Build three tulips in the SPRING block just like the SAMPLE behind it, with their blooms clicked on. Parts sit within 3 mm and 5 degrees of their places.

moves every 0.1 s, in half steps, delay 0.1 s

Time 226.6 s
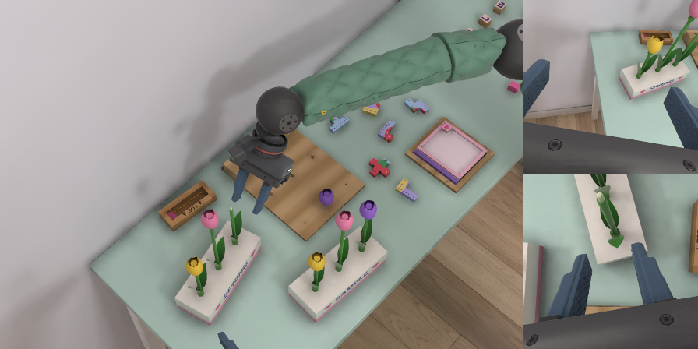C559 R483855450464584459423498563039e625816513 L458821362457550575588507546110e481905266

R553496515498538501500e558466519
R553506515498538501503e557470517
R554514516498538501500
R557520517498538501503
R560524518500538500500
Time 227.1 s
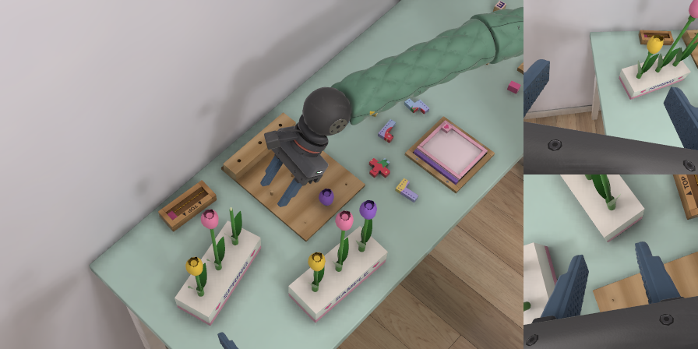C559 R495856454452583471446498584046e639808517 L458821362457550575588507546110e481905266

R559526516501538502500
R557528517499538503500
R557530517498538501505
R560530518498538501500
R561528517500538500500e533482503
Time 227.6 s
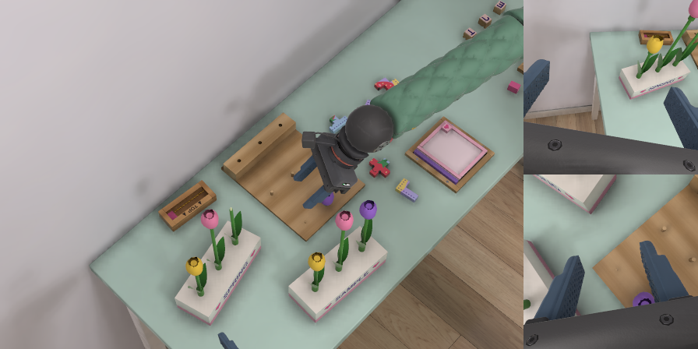C559 R511864459444582490481498598054e655800519 L458821362457550575588507546110e481905266

R562526519500538500500e530486502
R560522518499538503500e526494502
R561524517499538503500
R558520519498536501500
R541524517500528500500
